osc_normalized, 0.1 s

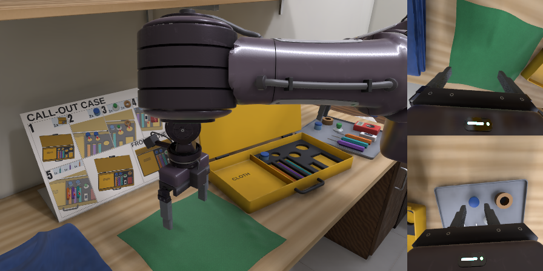R 428 -619 848, 16 -2 -99, -11 -99 0, 42. L 453 244 906, 0 0 -100, 0 -100 0, 110. Base. Camera 80 684 1365, 53 -72 -44, -80 -59 0

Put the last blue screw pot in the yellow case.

[0.010, -0.003, -0.067, 0.000, 0.000, 0.000, 0.24, 0.000, 0.000, 0.000, 0.000, 0.000, 0.000, -1.00, 0.000, 0.000, 0.000]
